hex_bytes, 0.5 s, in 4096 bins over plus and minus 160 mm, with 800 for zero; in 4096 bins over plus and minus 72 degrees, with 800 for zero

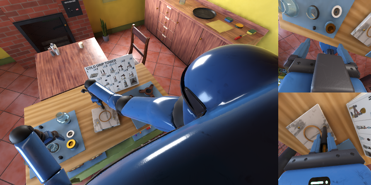R -303 825 457, -1 100 0, 0 0 100, 21. L -489 742 134, 0 100 0, 77 0 64, 94. Base. Head -40 56. Camera 964, 0 83 55, 100 0 0

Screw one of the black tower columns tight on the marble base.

8027F98037FA7FFA92FEC800800800800800800000800800800800800
